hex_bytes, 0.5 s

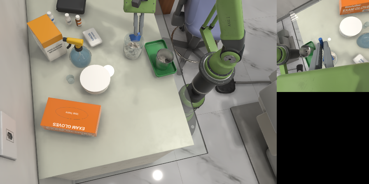R 81 730 526, 4 75 -66, -100 1 -5, 7. Camera 927, 10 92 38, 99 -11 0

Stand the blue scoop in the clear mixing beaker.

5EF812A3F8067397F6FFF
